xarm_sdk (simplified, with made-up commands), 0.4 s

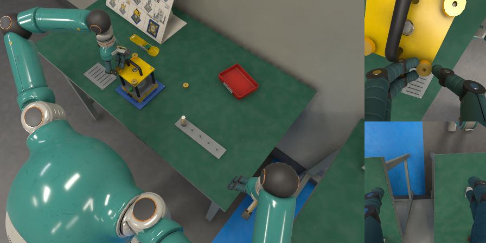R 322 -427 203, 1 1 -100, 0 100 1, 126, tips 0 -75 146, 12 74 147, -12 74 147. L 419 256 152, 1 0 -100, -95 -32 -1, 18, tips 0 18 145, 12 -17 146, -12 -17 146. Base. Camera 98 -376 968, 33 31 -89, 65 -76 -2
right.set_servo_cartesian([322.0, -426.8, 203.4, 179.5, 0.5, 179.9])
right.set_gripper_position(850)
right.move_thumb(0.0, -74.9, 145.6)
right.move_index(11.5, 73.7, 146.7)
right.move_middle(-11.5, 73.7, 146.7)
left.set_servo_cartesian([419.1, 256.5, 152.1, -179.5, 0.1, -71.4])
left.set_gripper_position(124)
left.move_thumb(0.0, 18.3, 145.1)
left.move_index(11.5, -17.0, 146.2)
left.move_middle(-11.5, -17.2, 146.1)
base.move(0.0, 0.0, 0.0)

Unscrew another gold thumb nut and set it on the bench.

right.move_index(11.5, 73.6, 146.8)
left.set_servo_cartesian([419.1, 256.5, 151.7, -179.6, 0.1, -52.1])
left.set_gripper_position(1)
left.move_thumb(0.0, -2.6, 135.6)
left.move_index(11.5, -0.9, 140.0)
left.move_middle(-11.5, -1.2, 139.9)
